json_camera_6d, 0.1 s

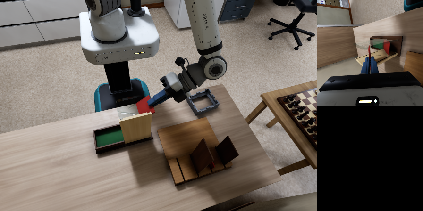R -21 -9 615, -81 50 31, 50 31 81, 3. Base. Camera 709, 5 -54 -84
{"arm": {"position": [-0.021, -0.009, 0.615], "rotation": [-0.307, -0.809, 0.501, 0.504, 0.308, 0.807], "gripper": 0.003}, "base": [0.000, 0.000, 0.000]}

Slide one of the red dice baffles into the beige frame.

{"arm": {"position": [-0.042, 0.003, 0.624], "rotation": [-0.308, -0.810, 0.500, 0.504, 0.307, 0.807], "gripper": 0.004}, "base": [0.000, 0.000, 0.000]}
